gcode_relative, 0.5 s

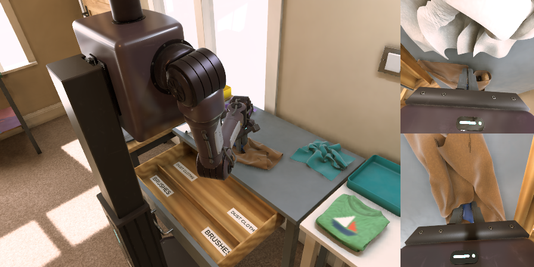R 428 13 820, 1 1 -100, -100 0 -1, 22. L 420 120 823, 1 -54 -84, 100 -1 1, 2. Base. Camera -241 -683 1613, 45 67 -59, 78 -61 -10

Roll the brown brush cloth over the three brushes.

T1 G91 G1 X0.2 Y-0.6 Z0.0 A0.0 B0.0 C0.0 S19.1
T2 G91 G1 X0.0 Y0.0 Z0.0 A0.0 B0.0 C0.0 S2.9
